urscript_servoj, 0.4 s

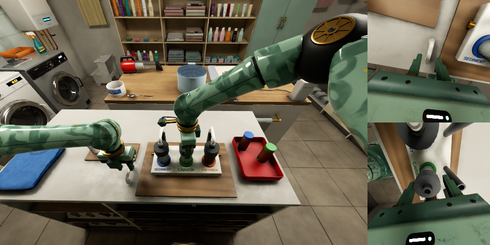R joints 114 0 -133 90 132 -58 173, 439 -8 133, 0 0 -100, 99 10 0, 69. L joints 83 53 -104 117 97 -86 92, 382 234 76, 1 0 -100, -1 -100 0, 35. Torso joints 409. Base. Head 0 45. Camera 125 1 588, 71 0 -71, 1 -100 0
servoj([1.9921, -0.0047, -2.3244, 1.5780, 2.2978, -1.0102, 3.0112]) # right
rq_move(96) # right
servoj([1.4404, 0.9251, -1.8233, 2.0385, 1.6932, -1.4986, 1.6050]) # left
rq_move(175) # left
set_torso([0.409])
set_base([0.000, 0.000, 0.0000])
set_head([0.0071, 0.7859])

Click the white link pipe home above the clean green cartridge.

servoj([1.9626, 0.0201, -2.2828, 1.5788, 2.2566, -1.0555, 2.8435]) # right
servoj([1.4201, 0.9148, -1.8247, 2.0184, 1.6722, -1.4821, 1.5953]) # left
set_base([0.000, 0.000, 0.0004])
set_head([0.0052, 0.7864])
